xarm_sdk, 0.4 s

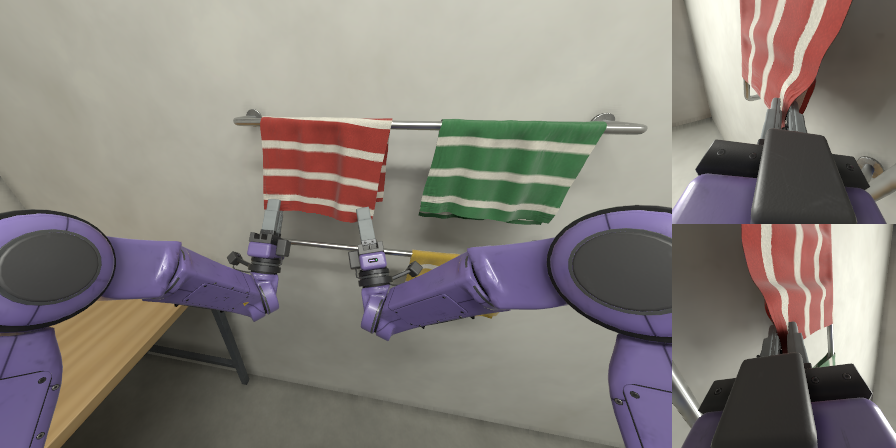R 583 -60 1118, 73 14 67, -69 11 72, 14. L 616 142 1125, 66 -11 74, 73 -12 -67, 12. Base. Head 0 30. Camera 141 0 1351, 87 0 -50, 0 -100 0
right.set_servo_cartesian([583.3, -60.0, 1117.9, 46.9, 10.2, 91.2])
right.set_gripper_position(127)
left.set_servo_cartesian([615.8, 141.9, 1125.1, -42.1, 0.1, -99.6])
left.set_gripper_position(108)
base.move(0.0, 0.0, 0.0)
head.move(0.1, 30.1)

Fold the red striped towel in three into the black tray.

right.set_servo_cartesian([591.3, -61.8, 1110.4, 46.9, 10.2, 91.2])
right.set_gripper_position(40)
left.set_servo_cartesian([623.8, 140.6, 1117.8, -42.1, 0.1, -99.7])
left.set_gripper_position(0)
